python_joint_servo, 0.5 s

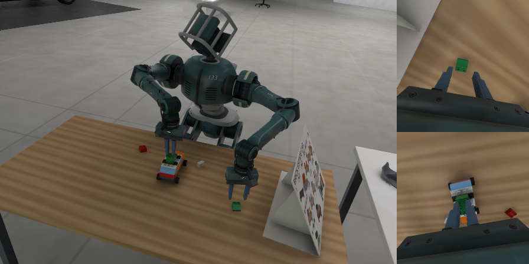R joints 104 -4 -102 57 110 -87 47, 518 60 137, -1 1 -100, 21 -98 -1, 15. L joints 103 49 -115 71 -77 78 46, 550 372 63, 0 -1 -100, 46 -89 1, 47. Torso joints 232. Base. Camera 1407 548 828, -80 -33 -50, -42 90 7
right.servo_j([1.809, -0.067, -1.784, 0.996, 1.912, -1.512, 0.814])
right.gripper.move(0.015)
left.servo_j([1.792, 0.853, -2.007, 1.236, -1.336, 1.363, 0.802])
left.gripper.move(0.047)
torso.move(0.232)
base.move(0.000, 0.000, 0.000)

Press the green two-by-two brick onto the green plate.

right.servo_j([1.791, -0.064, -1.790, 1.005, 1.900, -1.495, 0.820])
right.gripper.move(0.010)
